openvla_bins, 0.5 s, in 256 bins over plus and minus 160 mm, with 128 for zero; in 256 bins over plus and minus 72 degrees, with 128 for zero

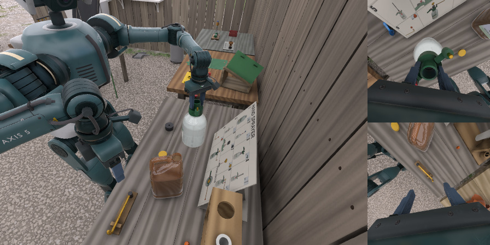R -186 112 472, -3 73 68, 71 50 -50, 73. L 58 -83 838, -4 74 67, -85 33 -41, 42. Base. Camera 746, 3 -74 -68

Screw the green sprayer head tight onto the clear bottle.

128 128 128 128 128 128 169 128 120 121 128 128 128 126 128 128 128
